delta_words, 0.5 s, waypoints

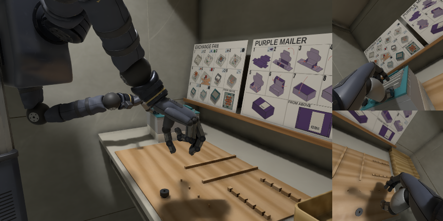R 34 233 607, 0 100 1, 100 0 -9, 32, tips 15 24 124, 24 71 125, 6 70 125, -10 40 66, -22 39 60. L -37 244 1132, 63 69 36, -59 73 -35, 10, tips 15 -29 124, 15 -66 125, 6 -44 74, -10 -40 66, -21 -40 59. Base. Camera 1189, -1 22 98, 100 3 0

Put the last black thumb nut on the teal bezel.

R left 48 down 100 away 26 tipaway 0 close 1t500501500i500500500r500500499l500500500 L down 7 away 2 tipleft 1 open 18t498518502i500500500m500500500r500500500l499500499 B500500500
